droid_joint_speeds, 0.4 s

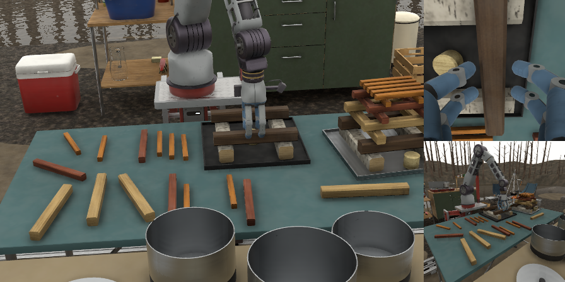R joints -22 24 122 0 34 22, 722 170 88, 0 0 -100, 100 1 0, 44, tips 18 -30 147, 18 30 146, -18 30 146, -18 -30 146. Torso joints 357. Base. Camera 2272 8 820, -90 2 -44, 5 100 -4

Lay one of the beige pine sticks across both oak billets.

[0.40, -0.08, -0.14, 0.00, 0.23, -0.85, 0.74, 0.000, 0.007, 0.000, 0.000, -0.006, 0.000, 0.000, -0.006, 0.000, 0.000, 0.006, 0.000, 0.000, 0.000, 0.000, 0.000]
